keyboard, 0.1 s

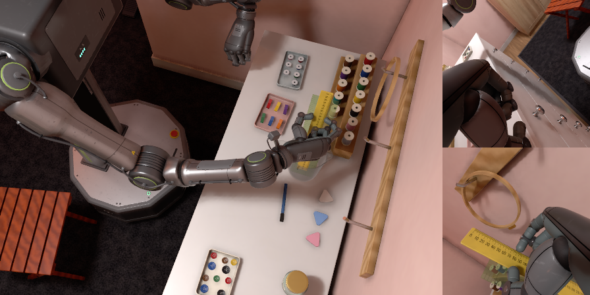R 223 1108 569, 29 25 92, 95 2 -30, 16, tips 21 32 129, 20 77 131, 8 54 74, -12 52 66, -26 50 60. L 4 1310 900, 17 98 -11, 50 1 86, 0, tips 20 -27 128, 24 -39 94, 7 -52 88, -12 -48 79, -26 -46 71. Camera 2208, -4 92 40, 100 5 0

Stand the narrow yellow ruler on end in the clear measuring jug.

R> f8 x15 thumb 0 2 -1 index 0 -2 -1
